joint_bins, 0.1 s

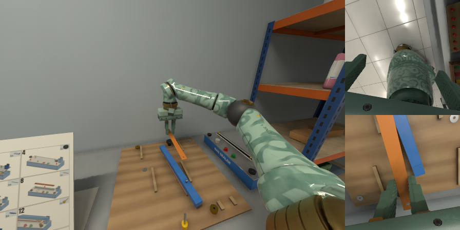R joints 130 58 -99 78 -124 125 4, 588 -425 142, 1 1 -100, 48 88 1, 19. L joints 61 97 -33 144 142 -115 118, 331 350 63, -7 -1 -100, 49 -87 -3, 110. Torso joints 151. Base. Head -46 20. Camera 223 -67 421, 65 -67 -35, -72 -70 0

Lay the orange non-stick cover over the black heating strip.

134 139 124 131 124 132 119 30 128 128 128 128 128 128 128 255 128 128 128 128 128 128
